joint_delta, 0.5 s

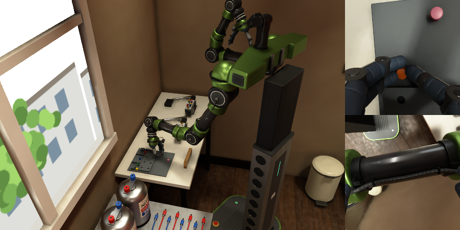R joints -5 79 126 -4 115 2, 276 -196 1551, 0 0 -100, 100 0 0, 126, tips 0 -75 146, 12 74 147, -12 74 147. L joints 8 21 68 -29 -108 -89, 515 307 878, -22 -24 -95, -36 92 -15, 2, tips 0 12 145, 12 -4 145, -12 -12 147. Torso joints 741. Base. Camera -663 1274 2261, 60 -56 -58, -71 -70 -5

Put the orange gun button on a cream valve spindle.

L499399707533509594498t500499500i500499500m500506498 B500500500
